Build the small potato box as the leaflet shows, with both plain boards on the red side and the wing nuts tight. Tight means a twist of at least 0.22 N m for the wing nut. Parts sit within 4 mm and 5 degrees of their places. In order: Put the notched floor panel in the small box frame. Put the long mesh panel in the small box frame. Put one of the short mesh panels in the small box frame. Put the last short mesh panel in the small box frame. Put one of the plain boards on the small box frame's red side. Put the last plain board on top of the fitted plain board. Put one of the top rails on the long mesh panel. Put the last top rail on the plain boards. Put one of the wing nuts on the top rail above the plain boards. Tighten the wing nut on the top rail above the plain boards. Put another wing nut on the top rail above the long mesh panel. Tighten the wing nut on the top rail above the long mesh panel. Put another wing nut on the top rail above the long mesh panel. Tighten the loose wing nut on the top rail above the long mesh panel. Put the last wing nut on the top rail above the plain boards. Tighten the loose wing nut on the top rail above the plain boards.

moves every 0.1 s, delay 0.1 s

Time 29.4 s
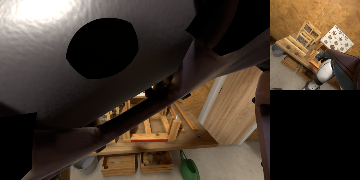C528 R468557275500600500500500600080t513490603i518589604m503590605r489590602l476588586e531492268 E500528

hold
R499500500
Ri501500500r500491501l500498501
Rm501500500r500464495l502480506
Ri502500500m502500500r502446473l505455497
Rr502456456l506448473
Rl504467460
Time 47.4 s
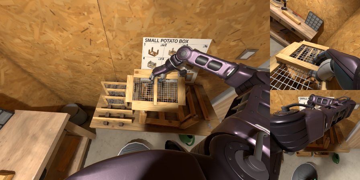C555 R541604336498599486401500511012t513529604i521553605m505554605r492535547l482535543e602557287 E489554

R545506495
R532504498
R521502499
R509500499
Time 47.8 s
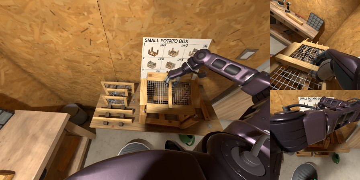C555 R555606334497599485401499511012t512529604i521553605m505554605r492535547l482535543e606557281 E489554

R502499499
Rt505529486i496483493r499501500
hold
hold
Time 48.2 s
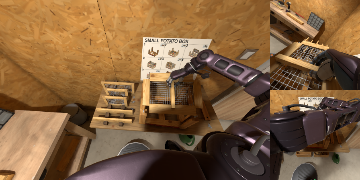C555 R557607334498599485401500511012t512529604i520553605m505554605r491535547l482535543e607557280 E489554

R499499499
R499503499499501502500
R500508499498503504500
R501509499498503505500
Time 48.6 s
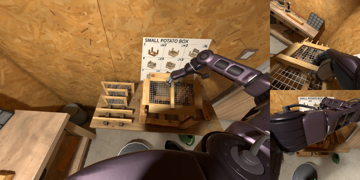C555 R557608334496599484401498512012t513529604i519554605m505554605r491536547l482535543e607557280 E489554

R500507499498502504500
R499504499499501502500
hold
hold
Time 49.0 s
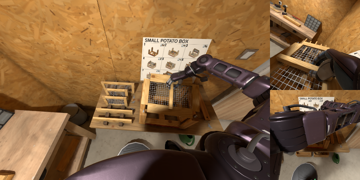C555 R558612334490598482401493515012t513529604i519554605m505554605r491536547l482535543e607558280 E489554

hold
R499498499500499501500
R499499499499497502500
R498499499
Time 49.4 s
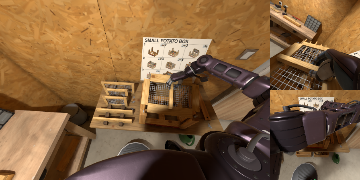C555 R558612334489598482401492513012t513529604i519554605m505554605r491536547l482535543e606559281 E489554

hold
hold
hold
R499501498
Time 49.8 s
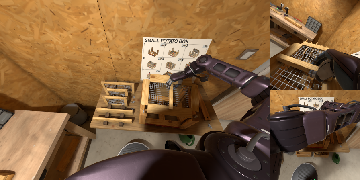C555 R557612334489598481401491513012t513529604i519554605m505554605r491536547l482535543e606559281 E489554

R499504499
R499506499
R499506499
R501504499
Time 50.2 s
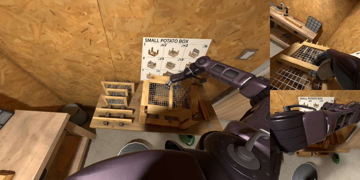C555 R558615334489598481401492513012t513529604i519554605m505554605r491536547l482535543e606560281 E489554

R503502498e501496499
R502504498
R500506499
R499507499
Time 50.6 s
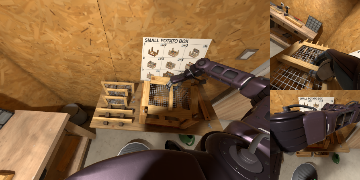C555 R559618334489598481401491513012t513529604i519554605m505554605r491536547l482535543e606559282 E489554

R498507499
R498510499
R498513499
R498512499500500499500
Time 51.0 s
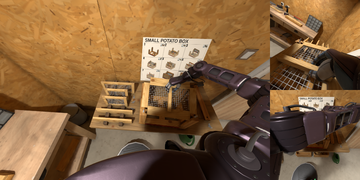C555 R558623334489598481401492513012t513529604i519554605m505554605r491536547l482535543e605561283 E489554

R497508499
R497506499500500499500
R497506499500500499500
R498503499500500499500
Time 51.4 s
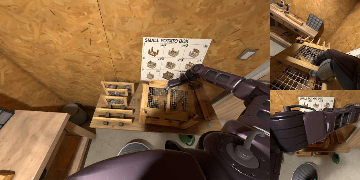C555 R558627334491598482401493513012t513529604i519554605m505554605r491536547l482535543e604562283 E489554

hold
hold
R498498499
R498500499
R498503499
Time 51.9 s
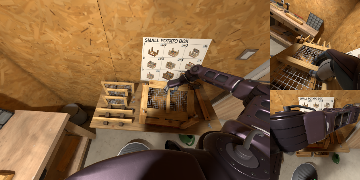C555 R558627334491598482401493513012t513529604i519554605m505554605r491536547l482535543e604563284 E489554

R498504499
R497504499
R497504499
R498504500
